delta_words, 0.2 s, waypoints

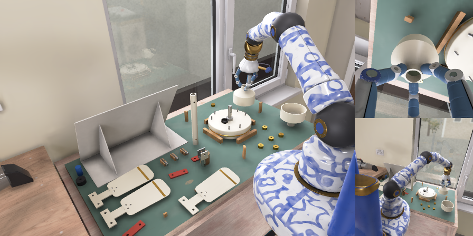R 287 567 1190, -8 99 15, -88 0 -47, 28, tips 0 -22 146, 19 11 146, -19 11 146. Base. Camera 733, -4 52 85, 100 8 0

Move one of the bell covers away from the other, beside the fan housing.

R left 38 down 15 away 14 cw 3 close 15t500511495i485492493m515492492
